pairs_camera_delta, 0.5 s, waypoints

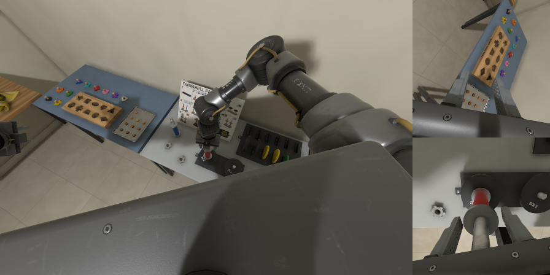R 9 52 729, 0 47 88, 98 17 -9, 64. L -708 -12 537, -43 -16 89, 6 -99 -15, 40. Base. Head -14 62. Camera 860, 0 -47 -88

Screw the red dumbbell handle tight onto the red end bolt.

R: position x=+0 y=-1 z=+0 rotation rx=-0.4 ry=-29.8 rz=-56.3 | L: position x=+0 y=+0 z=+0
